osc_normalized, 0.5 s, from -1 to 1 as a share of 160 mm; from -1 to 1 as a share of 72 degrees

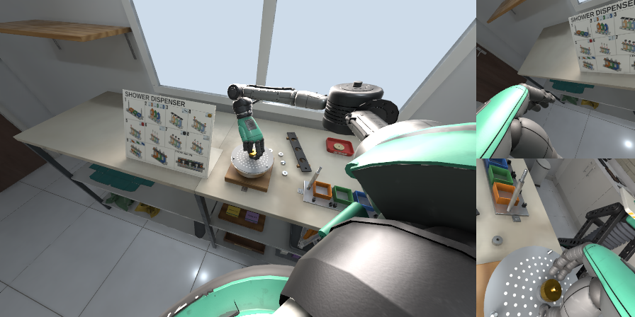R 431 -337 123, 0 -1 -100, -99 11 0, 42, tips 15 18 124, 23 75 125, 6 76 125, -10 40 66, -22 39 60. L 381 197 391, 0 0 -100, -100 0 0, 96, tips 15 12 123, 21 -106 124, 4 -106 125, -13 -107 122, -28 -104 102. Base. Head -32 45. Camera 83 -42 555, 58 -37 -72, -53 -85 2

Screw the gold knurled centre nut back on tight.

[0.000, 0.000, 0.000, 0.000, 0.000, 0.000, 0.39, -0.002, 0.045, 0.000, 0.000, -0.045, 0.000, 0.000, -0.050, 0.000, 0.000, 0.000, 0.000, 0.000, 0.000, 0.000, 0.000, 0.000, 0.000, 0.000, 0.000, 0.000, -1.00, 0.000, 0.000, 0.000, 0.000, 0.000, 0.000, 0.000, 0.000, 0.000, 0.000, 0.000, 0.000, 0.000, 0.000, 0.000, 0.000, 0.000, 0.000, 0.000, 0.000]
